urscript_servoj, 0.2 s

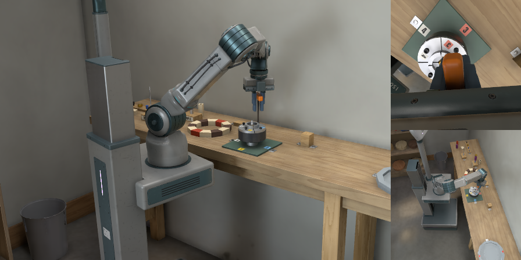R joints 71 45 91 117 133 -72 -21, 462 -43 145, -1 1 -100, 87 -50 -2, 17. Torso joints 434. Base. Camera -892 -1448 720, 57 76 -32, 79 -61 -4
servoj([1.2336, 0.7912, 1.5854, 2.0409, 2.3167, -1.2568, -0.3638])
rq_move(215)
set_torso([0.434])
set_base([0.000, 0.000, 0.0000])

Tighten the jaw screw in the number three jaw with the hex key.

servoj([1.2283, 0.6740, 1.4992, 2.0415, 2.4118, -1.1664, 0.0227])
rq_move(255)
